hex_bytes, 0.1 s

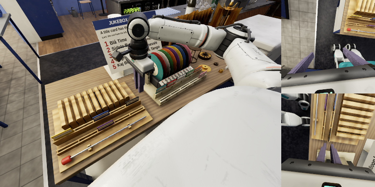R -6 379 369, 1 100 0, -53 0 85, 18. L -343 238 -109, 0 100 0, 68 0 74, 128. Base. Head -41 49. Camera 1300, 0 75 66, 100 0 0

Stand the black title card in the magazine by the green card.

87D806847800800800DC8800800800800800800000800800800800800
